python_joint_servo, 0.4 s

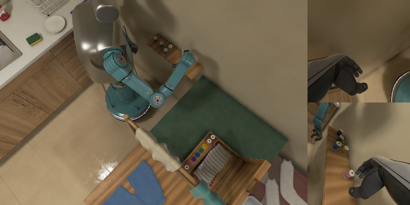R joints 44 39 -31 104 74 -76 -41, 493 -168 986, 19 5 -98, 23 97 9, 41, tips 15 19 124, 21 75 125, 4 74 125. L joints 2 34 -66 65 -11 -39 118, 163 293 513, -26 -21 -94, -72 -60 34, 30, tips 15 -24 124, 21 -69 125, 4 -69 125. Torso joints 346. Base. Camera 161 -876 2226, 4 35 -94, 97 -25 -6
right.servo_j([0.761, 0.678, -0.537, 1.823, 1.296, -1.330, -0.717])
right.gripper.move(0.041)
right.move_thumb(0.015, 0.019, 0.124)
right.move_index(0.021, 0.075, 0.125)
right.move_middle(0.004, 0.074, 0.125)
left.servo_j([0.032, 0.587, -1.159, 1.131, -0.192, -0.679, 2.065])
left.gripper.move(0.030)
left.move_thumb(0.015, -0.024, 0.124)
left.move_index(0.021, -0.069, 0.125)
left.move_middle(0.004, -0.069, 0.125)
torso.move(0.346)
base.move(0.000, 0.000, 0.000)

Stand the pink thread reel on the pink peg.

right.servo_j([0.830, 0.596, -0.598, 1.711, 1.371, -1.384, -0.904])
right.gripper.move(0.040)
